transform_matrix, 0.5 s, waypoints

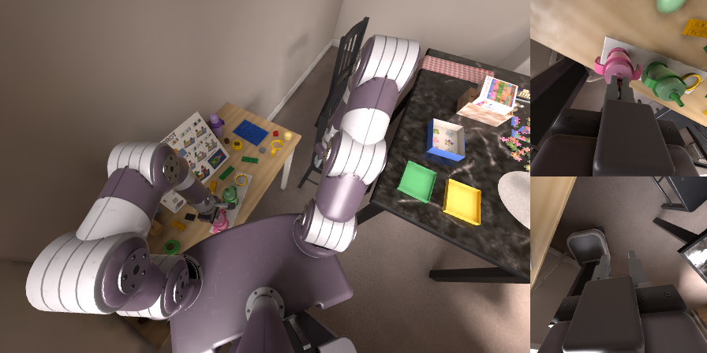R 333 -387 248, 1 0 -100, 0 -100 0, 35. L 280 102 153, 0 0 -100, 87 -50 0, 8. Base. Camera -1 -23 937, 44 -15 -88, -32 -95 0
right matrix: 1.000 0.000 0.009 0.333 0.000 -1.000 -0.003 -0.387 0.009 0.003 -1.000 0.248; gripper: 0.035
left matrix: 0.501 0.866 -0.001 0.280 0.866 -0.501 0.000 0.102 -0.001 -0.001 -1.000 0.153; gripper: 0.008
base: 0.000 0.000 0.000

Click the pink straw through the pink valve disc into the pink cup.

right matrix: 1.000 0.000 0.007 0.335 0.000 -1.000 -0.005 -0.386 0.007 0.005 -1.000 0.248
left matrix: 0.501 0.866 -0.002 0.280 0.866 -0.501 0.001 0.103 0.000 -0.002 -1.000 0.153; gripper: 0.024
